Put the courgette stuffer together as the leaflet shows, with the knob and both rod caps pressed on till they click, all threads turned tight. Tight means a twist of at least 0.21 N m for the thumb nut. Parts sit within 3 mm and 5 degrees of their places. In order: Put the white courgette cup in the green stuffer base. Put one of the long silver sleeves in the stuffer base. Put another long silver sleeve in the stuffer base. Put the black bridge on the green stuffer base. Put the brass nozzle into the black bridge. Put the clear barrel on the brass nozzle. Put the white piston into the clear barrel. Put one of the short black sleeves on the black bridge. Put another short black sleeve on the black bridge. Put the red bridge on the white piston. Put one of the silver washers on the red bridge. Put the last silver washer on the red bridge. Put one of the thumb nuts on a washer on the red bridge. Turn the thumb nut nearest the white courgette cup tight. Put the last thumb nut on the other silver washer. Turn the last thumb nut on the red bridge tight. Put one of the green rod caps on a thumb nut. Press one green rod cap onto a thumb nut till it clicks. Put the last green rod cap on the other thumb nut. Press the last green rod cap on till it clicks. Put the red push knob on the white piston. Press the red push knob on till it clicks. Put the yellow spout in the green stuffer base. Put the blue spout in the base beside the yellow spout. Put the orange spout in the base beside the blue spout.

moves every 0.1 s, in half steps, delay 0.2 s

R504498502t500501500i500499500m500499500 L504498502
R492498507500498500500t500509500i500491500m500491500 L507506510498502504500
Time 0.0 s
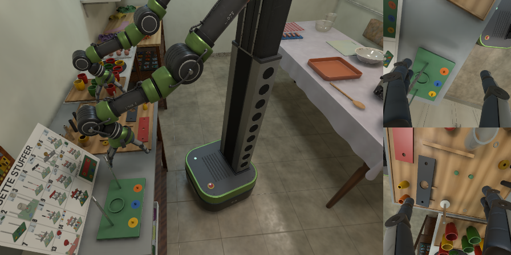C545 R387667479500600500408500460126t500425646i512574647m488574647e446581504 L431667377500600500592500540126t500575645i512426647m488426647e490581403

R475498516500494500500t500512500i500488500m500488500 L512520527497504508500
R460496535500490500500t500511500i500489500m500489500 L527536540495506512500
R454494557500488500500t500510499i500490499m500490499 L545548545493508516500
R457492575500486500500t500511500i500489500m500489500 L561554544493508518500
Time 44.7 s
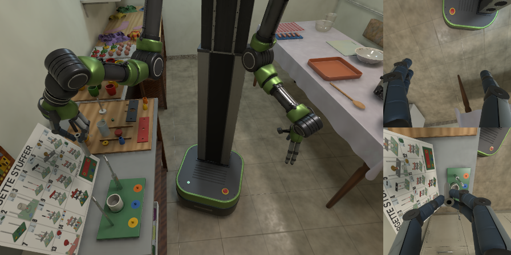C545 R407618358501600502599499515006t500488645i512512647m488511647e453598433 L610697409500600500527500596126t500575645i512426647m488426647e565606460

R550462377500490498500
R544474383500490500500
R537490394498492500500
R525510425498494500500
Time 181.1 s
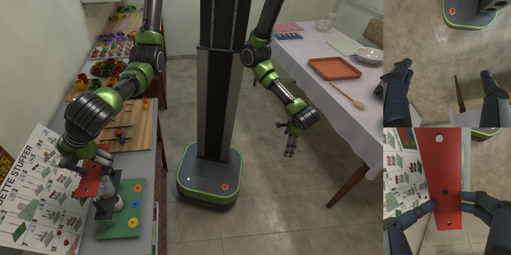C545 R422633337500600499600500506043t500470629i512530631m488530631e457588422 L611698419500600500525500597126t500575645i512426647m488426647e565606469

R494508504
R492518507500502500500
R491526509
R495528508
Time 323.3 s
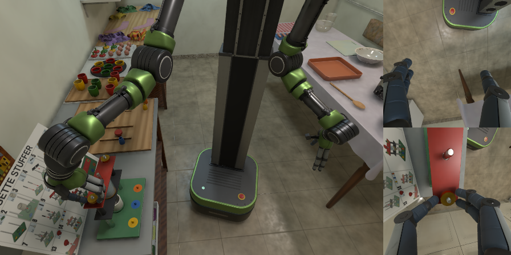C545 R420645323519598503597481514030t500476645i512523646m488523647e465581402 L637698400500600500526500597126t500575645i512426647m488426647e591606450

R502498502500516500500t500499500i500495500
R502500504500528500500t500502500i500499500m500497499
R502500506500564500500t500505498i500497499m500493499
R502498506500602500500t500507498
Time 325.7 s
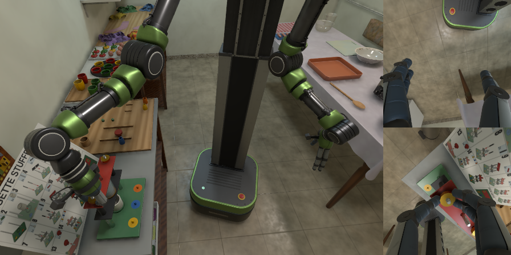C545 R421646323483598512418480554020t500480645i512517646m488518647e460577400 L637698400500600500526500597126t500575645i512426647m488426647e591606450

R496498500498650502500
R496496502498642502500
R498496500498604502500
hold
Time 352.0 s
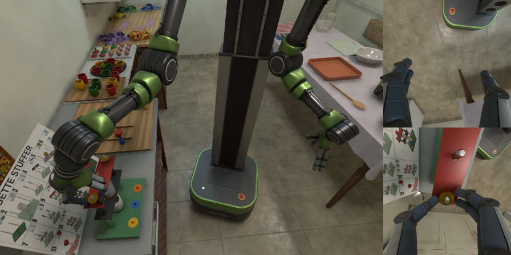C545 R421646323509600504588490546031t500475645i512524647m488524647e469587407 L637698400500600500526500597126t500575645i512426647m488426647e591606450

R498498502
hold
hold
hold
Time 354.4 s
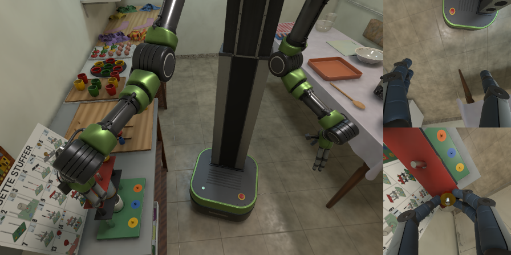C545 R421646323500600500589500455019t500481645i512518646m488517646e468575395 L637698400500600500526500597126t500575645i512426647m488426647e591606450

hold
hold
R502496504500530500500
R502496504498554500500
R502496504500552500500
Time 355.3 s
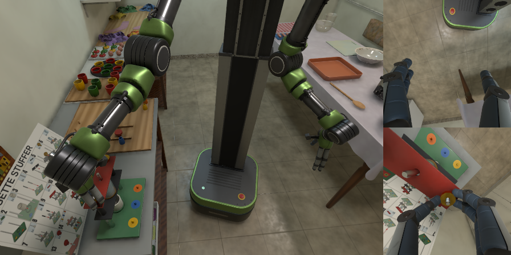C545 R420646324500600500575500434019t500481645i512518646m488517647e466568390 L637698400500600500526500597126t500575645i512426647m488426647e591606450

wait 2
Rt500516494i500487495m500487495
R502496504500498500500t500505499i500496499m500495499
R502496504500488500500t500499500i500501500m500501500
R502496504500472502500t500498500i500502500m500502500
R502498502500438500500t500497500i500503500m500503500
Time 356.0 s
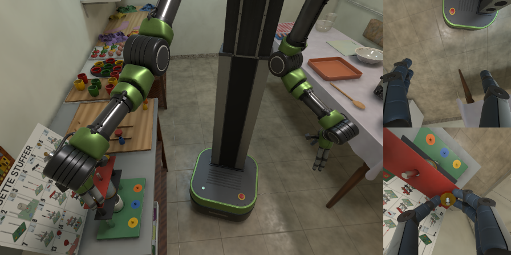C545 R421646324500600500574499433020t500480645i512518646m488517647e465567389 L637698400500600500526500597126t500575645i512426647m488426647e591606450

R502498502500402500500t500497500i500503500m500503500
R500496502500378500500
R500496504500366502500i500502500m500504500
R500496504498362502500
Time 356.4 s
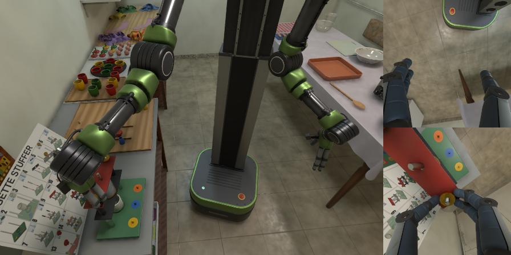C545 R421646323501600500590499457027t500477645i512522647m488520647e468576395 L637698400500600500526500597126t500575645i512426647m488426647e591606450

R500498504498362502500t500499500
R498498502498362502500
R498498502498368504500
R498498500496404504500
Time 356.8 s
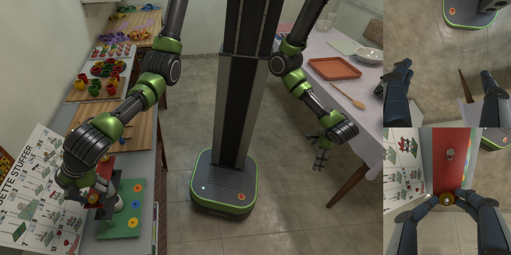C545 R421646323502600501592498540031t500475645i512523647m488524647e472590410 L637698400500600500526500597126t500575645i512426647m488426647e591606450

hold
hold
R500498502
R500498502500498500500
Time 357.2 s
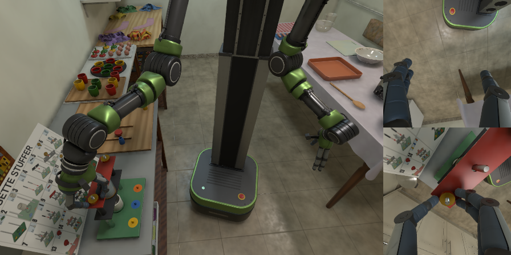C545 R421646323500600500562500579032t500475645i512523647m488524647e471592414 L637698400500600500526500597126t500575645i512426647m488426647e591606450

hold
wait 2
R502498502t500505500i500495500m500494500
hold
R502498502500502500500t500505500i500495500m500494500
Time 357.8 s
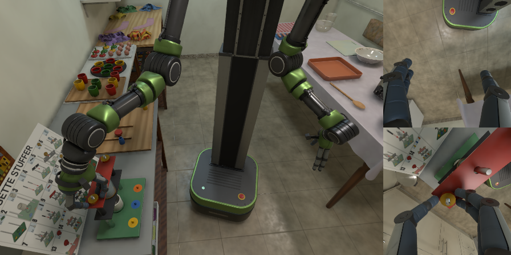C545 R420646323500600500559500580031t500475645i512523647m488524647e471592414 L637698400500600500526500597126t500575645i512426647m488426647e591606450

R502498502500504500500t500502500i500495500m500494500
R502498502500508500500t500499500i500499500m500494500
R502500502500514500500t500508498i500494498m500493498
R500500502500534500500t500517494i500488496m500489495
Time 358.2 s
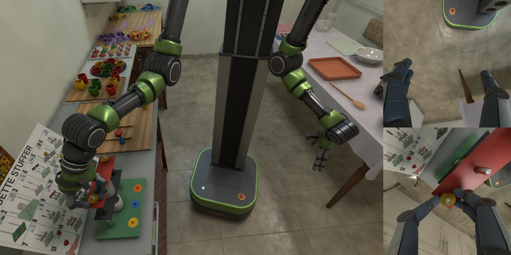C545 R421646323500600500560500580023t500479646i512519647m488519647e471592414 L637698400500600500526500597126t500575645i512426647m488426647e591606450

R500500502500556500500t500523490i500484494m500484493
R500498504500572500500i500484494m500484493
R500498504500576500500i500484494m500482493
R502496502500556502500m500481492
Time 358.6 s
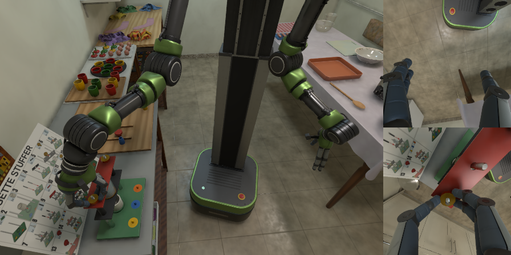C545 R421646323500600500572500569020t500480645i512517647m488518647e471592413 L637698400500600500526500597126t500575645i512426647m488426647e591606450

R502496498500534502500i500488495m500480492
hold
hold
hold
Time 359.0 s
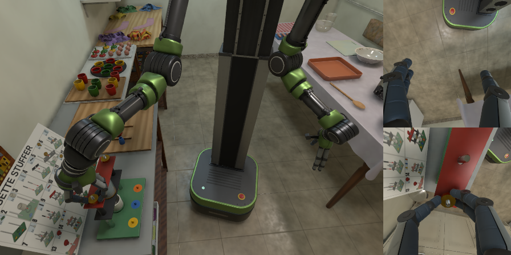C545 R420646324500600500591500542018t500482644i512514646m488519647e472590410 L637698400500600500526500597126t500575645i512426647m488426647e591606450

hold
R502496498498528500500i500489496m500478491
R502496498498552500500
R502496498500552502500
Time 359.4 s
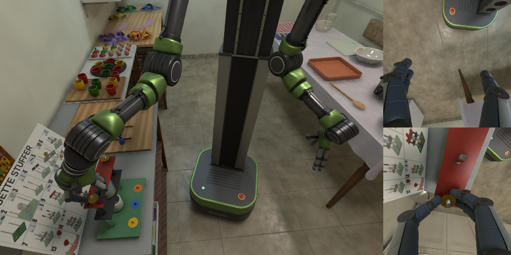C545 R420646324500600501592500540018t500482644i512514646m488519647e472589410 L637698400500600500526500597126t500575645i512426647m488426647e591606450

R502496498500534502500
hold
hold
hold
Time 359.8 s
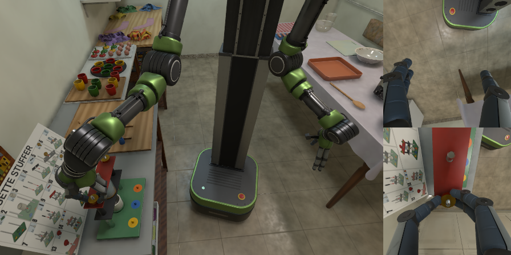C545 R420646324500600500598500517018t500482644i512514646m488520647e472587406 L637698400500600500526500597126t500575645i512426647m488426647e591606450

hold
R502496498500530500500
R502496498500554500500
R502496498498552500500
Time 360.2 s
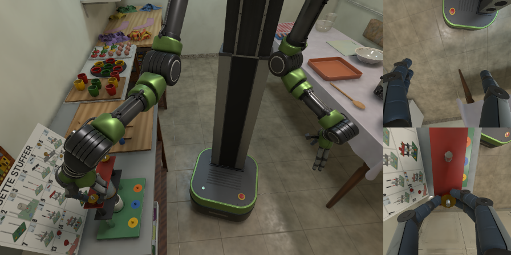C545 R420646324500600500599500515018t500482644i512514646m488520647e472587406 L637698400500600500526500597126t500575645i512426647m488426647e591606450

hold
hold
R500496498500506500500
hold
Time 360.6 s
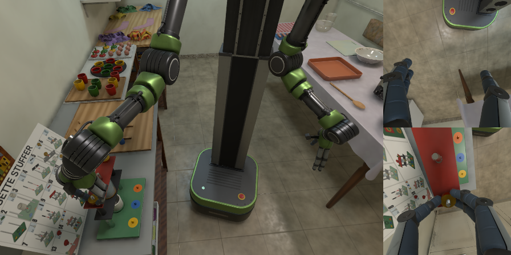C545 R420646324500600500600500492018t500482644i512514646m488519647e471584402 L637698400500600500526500597126t500575645i512426647m488426647e591606450

hold
hold
Rt500510497i500495498m500488496
Rt500501500i500499500m500499500
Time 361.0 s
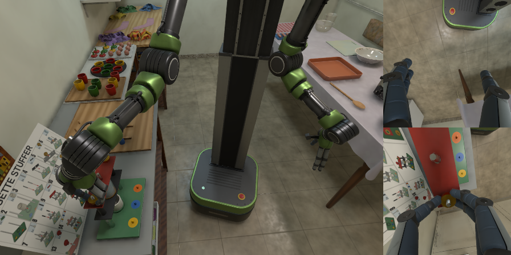C545 R420646324500600500599500489018t500482644i512514646m488519647e471583402 L637698400500600500526500597126t500575645i512426647m488426647e591606450

Rt500498500i500501500m500501500
Rt500497500i500503500m500502500
Rt500497500i500504500m500503500
hold
Rt500499500
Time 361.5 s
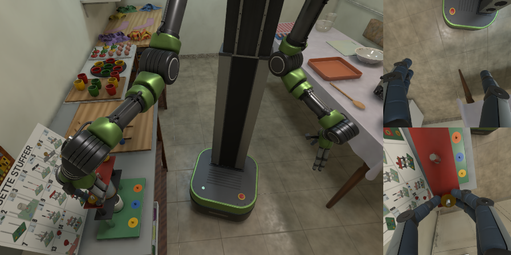C545 R420646324500600500599500489024t500479645i512517646m488522648e471583401 L637698400500600500526500597126t500575645i512426647m488426647e591606450

Rt500501499i500500499
hold
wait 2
R502478502
R498458504
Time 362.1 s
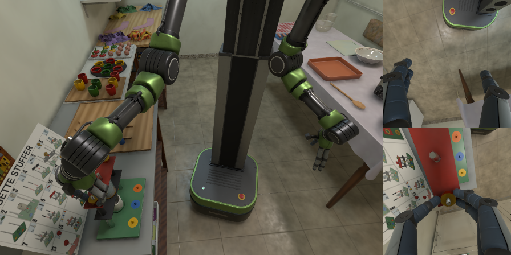C545 R420646324500600500599500489026t500479644i512520646m488524648e471583401 L637698400500600500526500597126t500575645i512426647m488426647e591606450

R481440511500504500500i500498500
R462436524500508500500t500499501i500502500m500500499
R443452552500512500500t500498501i500503501
R430476584500514500500t500498501i500504501
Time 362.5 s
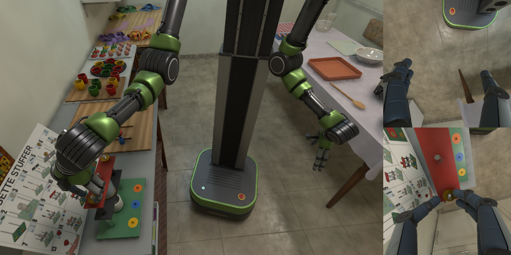C545 R419640324500600500599500488025t500479644i512519646m488524648e470583402 L637698400500600500526500597126t500575645i512426647m488426647e591606450

R431500610500516500500t500498501
R434514622500516500500
R440522626500516500500i500501500m500499500
R446526629500516500500
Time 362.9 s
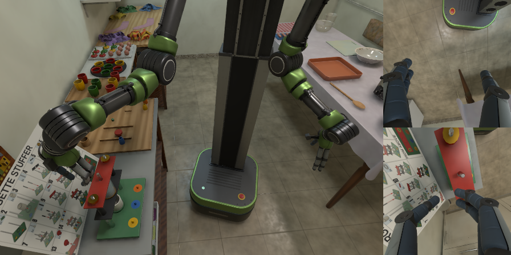C545 R408636337500600500598500480029t500477645i512522647m488524647e467587408 L637698400500600500526500597126t500575645i512426647m488426647e591606450

R450528629502518500500
R451530631502518500500
R453532631502518500500
R455534631500516500500
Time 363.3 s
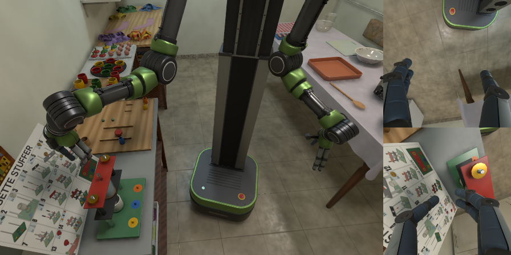C545 R399641358500600500596499471030t500476645i512523647m488523647e466594421 L637698400500600500526500597126t500575645i512426647m488426647e591606450

R457536632500516502500
R459536632500516502500
R461538632500518502500
R462538630502518500500
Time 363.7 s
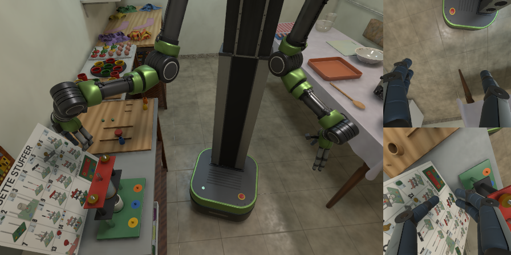C545 R391646379500600500593500462030t500476645i512523647m488523647e468599432 L637698400500600500526500597126t500575645i512426647m488426647e591606450

R464540630502518500500
R464540630502516500500
R465542632500516500500
R465540632500516502500
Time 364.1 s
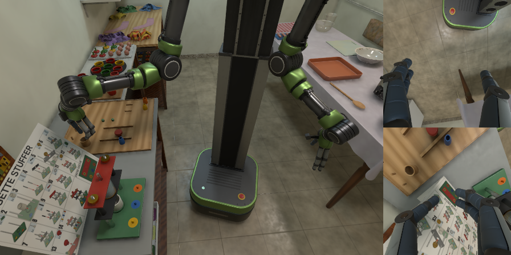C545 R385653400500600500588500453030t500476645i512523647m488523647e469602442 L637698400500600500526500597126t500575645i512426647m488426647e591606450

R467542632500518502500
R468542630500518502500
R470546630502518500500
R470548630502516500500
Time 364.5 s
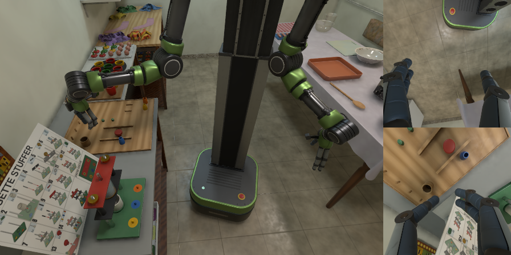C545 R379660421500600499584500445030t500476645i512523647m488523647e471604449 L637698400500600500526500597126t500575645i512426647m488426647e591606450

R472548628502516500500
R472550628500518502500
R474552629500518502500
R474556625500518502500
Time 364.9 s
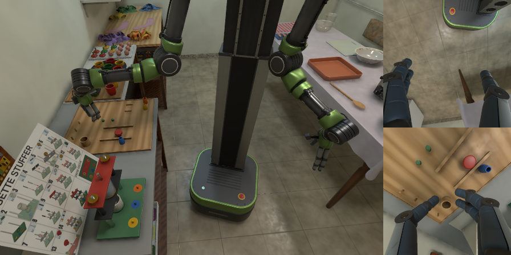C545 R374668442501600500578499437030t500476645i512523647m488523647e470604454 L637698400500600500526500597126t500575645i512426647m488426647e591606450

R479560613502516500500
R482562597502514500500
R490558565
R496552538500506502500
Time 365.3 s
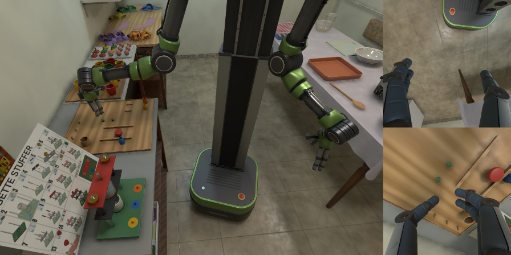C545 R369678461501600500571499430030t500476645i512523647m488523647e466604458 L637697400500600500526500597126t500575645i512426647m488426647e591606450

R499534516
hold
hold
hold
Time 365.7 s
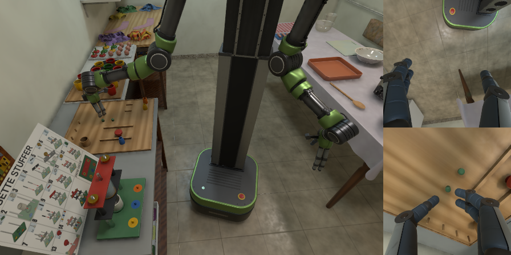C545 R368686468500600500569500428030t500476645i512523647m488523647e462602459 L637697400500600500526500597126t500575645i512426647m488426647e591606450

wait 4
R502498498
hold
hold
hold
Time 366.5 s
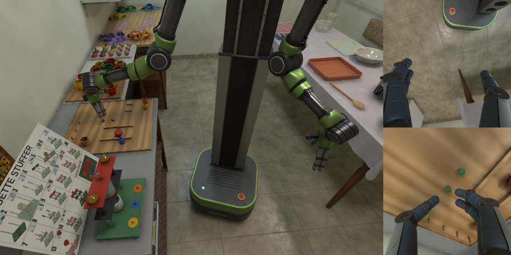C545 R368686468500600500569500428030t500476645i512523647m488523647e462602459 L637697400500600500526500597126t500575645i512426647m488426647e591606450

R502514500t500503500i500497500m500497500
R502528500t500503499m500497499
R502544500t500502500m500497500
R502550500t500502499
R502548500500500500500t500499500m500501500
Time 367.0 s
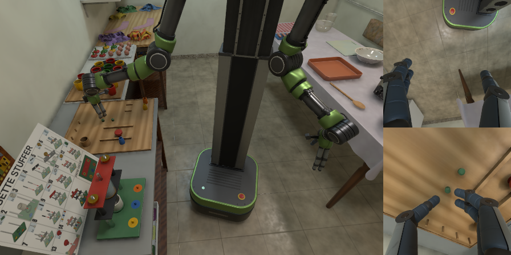C545 R368688468500600500569500428026t500478645i512521647m488521647e461602459 L637697400500600500526500597126t500575645i512426647m488426647e591606450

R502538502t500503499i500497499m500498499
R502524502t500500501i500499500m500499500
Rm500500501
R502502500500500500500i500501501m500501501
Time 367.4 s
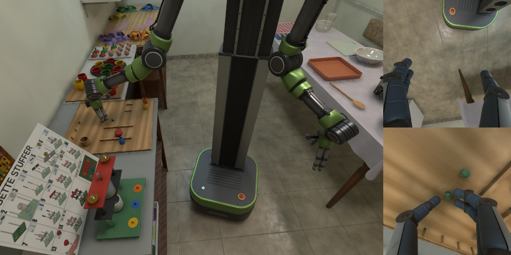C545 R368696467500600500569500428024t500479645i512520646m488520646e456600459 L637697400500600500526500597126t500575645i512426647m488426647e591606450

Ri500501500
Rt500499500
hold
Rt500505500i500495500m500495500
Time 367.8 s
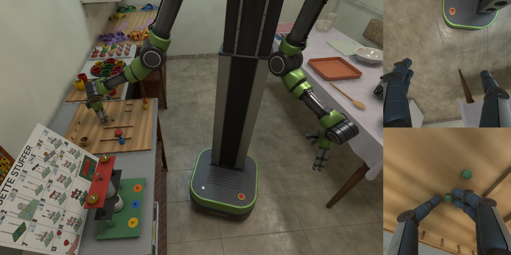C545 R368697468500600500569500428023t500479646i512520647m488520647e455599459 L637697400500600500526500597126t500575645i512426647m488426647e591606450

hold
Rm500494500
Rt500505500i500495500m500494500
Rt500505500i500495500m500494500
Rt500505500i500495500m500494500
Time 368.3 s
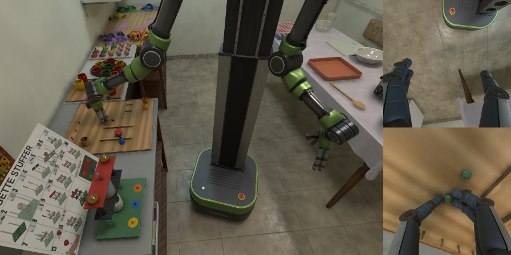C545 R368697467500600500569500428015t500483646i512516647m488516647e455599459 L637697400500600500526500597126t500575645i512426647m488426647e591606450

Rt500505500i500495500m500494500
Rt500501500i500500499m500494500
Rt500503499i500498499m500498499
Rt500506497i500496498m500496498
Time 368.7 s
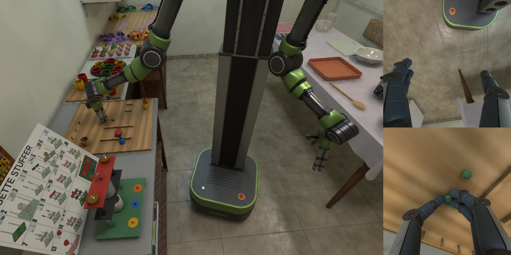C545 R368697468500600500569500428007t500487646i512512647m488510647e455599459 L637697400500600500526500597126t500575645i512426647m488426647e591606450

Rt500510496i500493498m500495497
Rt500509496m500494497
Ri500493497
Rm500494497
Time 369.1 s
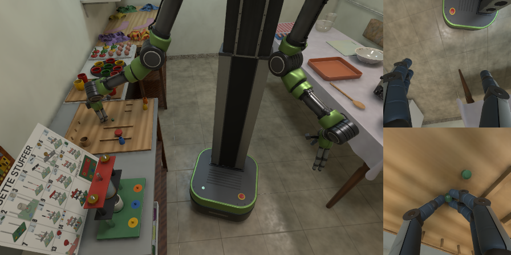C545 R368697467500600500569500428004t500488645i512511646m488509647e455599459 L637698400500600500526500597126t500575645i512426647m488426647e591606450

Ri500492497
hold
hold
R502478500
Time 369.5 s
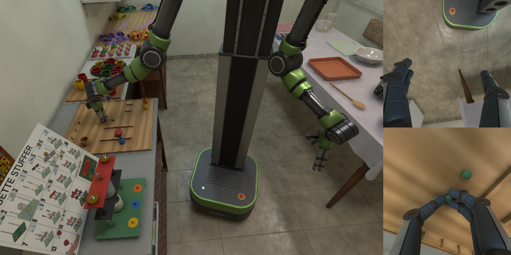C545 R368697467500600500569500428003t500489645i512511646m488508646e455599459 L637697400500600500526500597126t500575645i512426647m488426647e591606450

R504458494500498500500
R514434475500490500500
R525420452500484500500
R537412428500478500500
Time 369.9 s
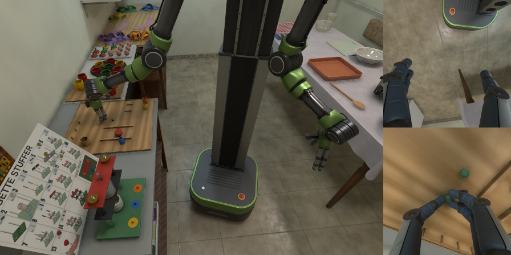C545 R368694467500600500569500428003t500489645i512511646m488508646e457600459 L637697400500600500526500597126t500575645i512426647m488426647e591606450

R546412411498476500500
R550414401498474500500
R553418397498474498500
R553420395500474498500
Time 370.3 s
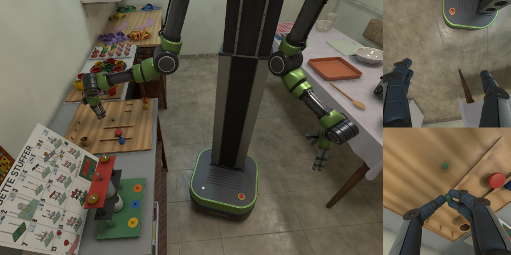C545 R373680455500600500577500437003t500489645i512511646m488508646e469604457 L637697400500600500526500597126t500575645i512426647m488426647e591606450

R553424393498474498500
R553426391498474500500
R555428389498474500500
R555428389498474500500
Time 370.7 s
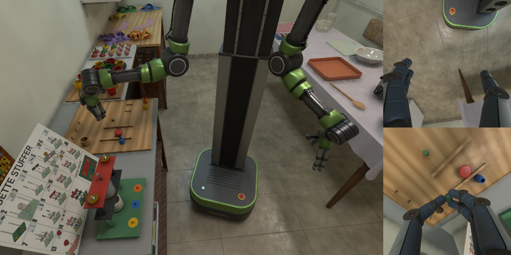C545 R382667438500600500586500449003t500489645i512511646m488508646e478606456 L637698400500600500526500597126t500575645i512426647m488426647e591606450

R555430389498474498500
R555430389498474498500
R553432389498474498500
R553432387498476498500
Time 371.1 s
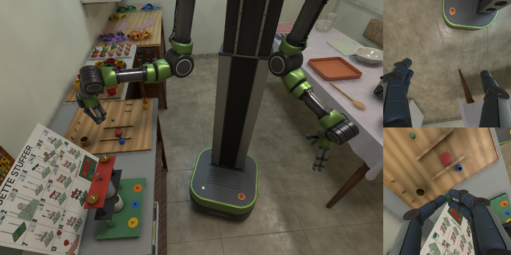C545 R390656420500600500592500462003t500489645i512511646m488508646e482607454 L637698400500600500526500597126t500575645i512426647m488426647e591606450

R555434387500476498500
R555434385500474498500
R557436385498474498500
R557438385498474500500
